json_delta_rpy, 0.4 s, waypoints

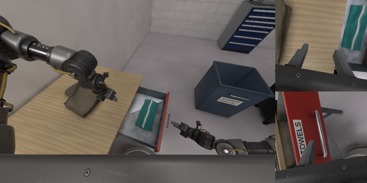R 355 -270 728, 62 50 -61, -21 -64 -74, 31. L 444 166 944, 25 -11 -96, -40 -91 0, 60. Base. Head 0 52. Camera 126 0 1416, 62 0 -79, 0 -100 0

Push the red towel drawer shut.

{"right": {"position": {"x": 29.4, "y": 24.0, "z": -29.4}, "rotation": {"roll": 0.2, "pitch": 0.0, "yaw": -0.1}}, "left": {"position": {"x": -0.1, "y": 0.0, "z": 0.1}}}
